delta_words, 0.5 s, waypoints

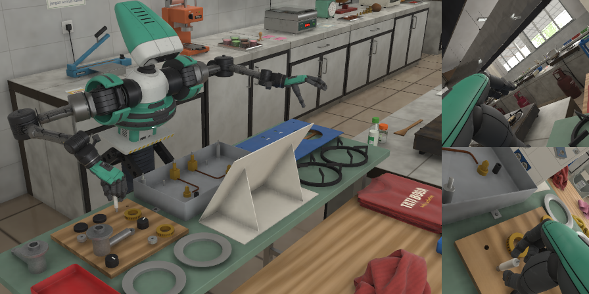R -349 803 1441, -1 100 0, 98 1 -19, 11, tips 15 29 124, 15 65 125, 6 44 74, -10 40 66, -21 39 60. L 390 649 2036, 68 71 -19, -68 71 18, 96, tips 15 12 123, 21 -106 124, 4 -106 125, -13 -107 122, -28 -104 102. Base. Camera 872, 0 40 92, 100 0 0

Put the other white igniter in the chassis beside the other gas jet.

R right 0 tipaway 0 close 11t500508500i500492500m500500500r500500500l500500500 L right 0 tipaway 0i500500500m500500500 B500500500
